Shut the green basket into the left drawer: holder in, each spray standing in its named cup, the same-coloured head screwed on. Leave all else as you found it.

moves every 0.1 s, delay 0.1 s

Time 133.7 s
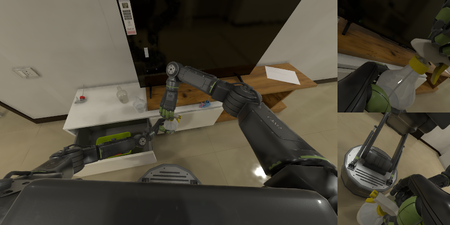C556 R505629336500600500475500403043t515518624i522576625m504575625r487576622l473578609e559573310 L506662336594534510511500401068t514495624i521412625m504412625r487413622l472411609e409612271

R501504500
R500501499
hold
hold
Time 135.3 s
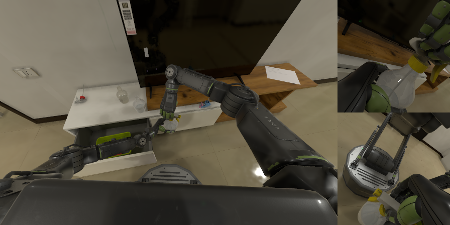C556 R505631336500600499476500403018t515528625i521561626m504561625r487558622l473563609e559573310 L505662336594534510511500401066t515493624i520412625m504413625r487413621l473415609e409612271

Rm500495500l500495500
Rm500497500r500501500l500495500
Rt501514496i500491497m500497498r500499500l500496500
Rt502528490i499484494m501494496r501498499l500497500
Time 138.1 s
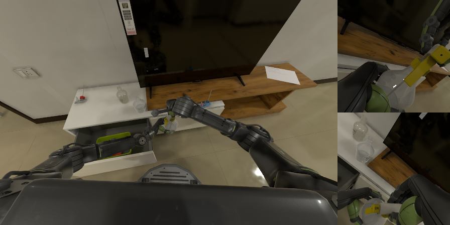C556 R504631337500600500477500597013t505526623i521551623m505558625r488566623l473554609e580602288 L505662336594535508508499400066t512494624i521414625m504413626r487413621l472416609e408611272

R501499500500501500500t523539484i499494497r499492497 Lt503473497i499513499m500507499r500504500l500500501
R501499500500497500500t524536486i499495498m499489496r499493497 Lt500494500i500503500m500502500r500501500l500501500
R501499499500491500500t523533488i499496499m499490496r499491496 Lt500502500i500499500m500499500r500498500l500499500
R501499499500484500500t520530489i499494498r500491497 Lt500503500i500497500m500496500r500496500l500497500
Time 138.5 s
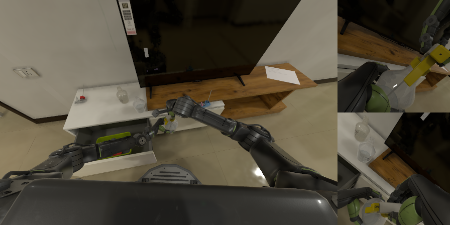C556 R504631337500600500473500596014t509527624i521553624m505559626r488565622l473554609e581602289 L505662336593535508508500400067t511495624i521413625m504413626r487413622l472415609e408611272

R500499499500478500500t512526490i499486494r500500501 Lt501507500i500494500m500492500r500493500l500492499
R500499499500477500500t506522492i499482493r500502502 Lt503515499i500486500m500480499r500482500l500485495
R499499498500479500500t500520493m500495498r500502501 Lt504515498i500485498m500483499r500486500l500487495
R499499498500487500500t496520493m500498499r500499500 L498500499t505512497i500494499m500491499l500490495
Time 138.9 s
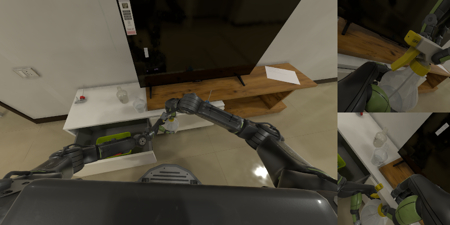C556 R504631337500600500445500584011t526531624i521560626m504554624r488560621l473554609e587598289 L505662337594534510510500401086t512505624i521404626m504404626r487404622l472407608e408611271

R500498499500494500500t495520493 L494499499i500499500m500501500
L486499498t501499501
Rt497520493r500499500 L478499497t499495502i500496499
Rt497520493 L469499496
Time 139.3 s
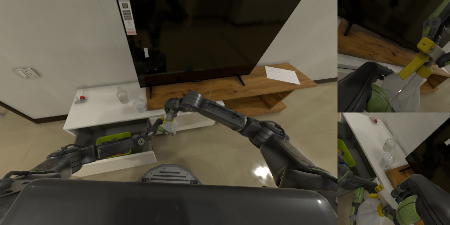C556 R503631336500600500435500576013t523531624i521560626m504556625r488559621l473554609e589597289 L502662336593534510511500401096t517516621i521398626m504395625r487395622l473400604e406610271

L463498496500499500500
R501499500500501500500 L460495496500495500500
R504498499500503500500t498520493i499483493m501494497r500499500 L459492496500491500500e475486484
R508498499500507500500 L458487497500487500500
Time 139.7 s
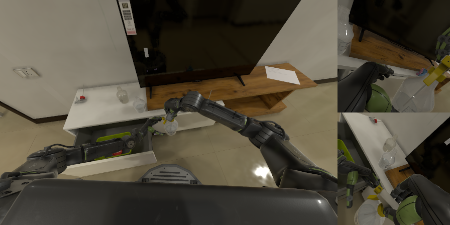C556 R504631337500600500435500576013t520530624i521560626m504557625r488558621l473554609e589597289 L487661335593534513514500401096t516511623i521396625m504396625r487395622l473400604e396604268

R512498499500511500500t497520494 L458483498500483500500
R516498499500515500500 L459481499500481500500
R520499499500517500500t498521493i499485495r500499500 L462482499500481500500
R522499499500519500500e508502492 L469485499500484500500
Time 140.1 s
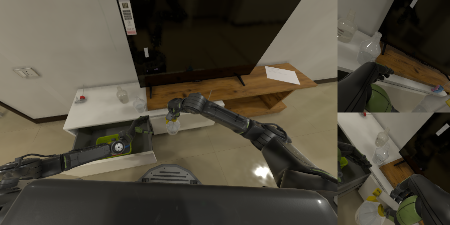C555 R509631336500600500448500585014t518529625i522558626m504557625r488557621l473554609e591598287 L468655335587534535537500407096t515511623i521396625m504396625r487395622l473400604e386598258

R522499499500519500500 L478489499500488500500
R521499498500519500500 L488493500500493500500
R521499499500519500500 L494497500
R521498499500519500500
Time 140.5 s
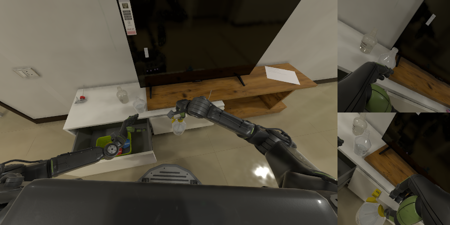C555 R519631336500600500478500598014t517529625i522558626m504557625r488557621l473554609e594600282 L457650335579535551554500416096t515511623i521396625m504396625r487395622l473400604e382594253

R521498499500519500500
R519499499499517500500 L501499500
R515499499500514499500
R511499500500509499500
